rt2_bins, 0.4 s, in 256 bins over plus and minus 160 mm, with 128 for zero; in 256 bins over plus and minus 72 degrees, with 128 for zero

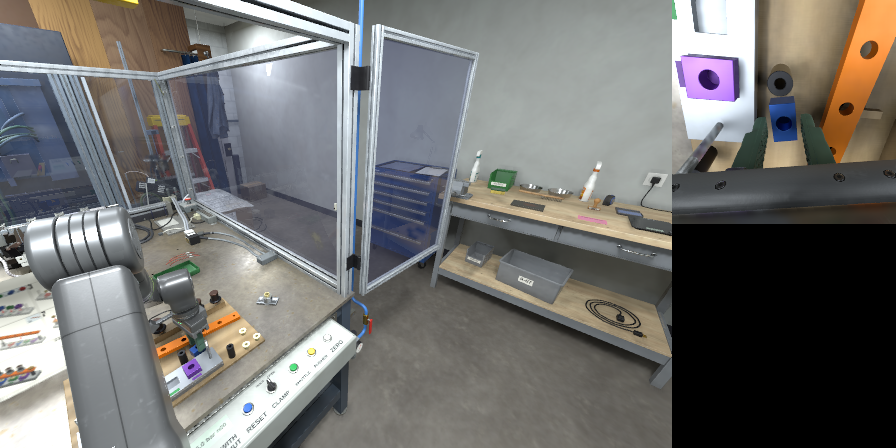R 581 -190 45, 0 0 -100, 99 17 0, 33. Base. Camera -106 -69 707, 61 -67 -42, -74 -67 0

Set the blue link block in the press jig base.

0 128 128 120 128 128 128 178 128 128 128
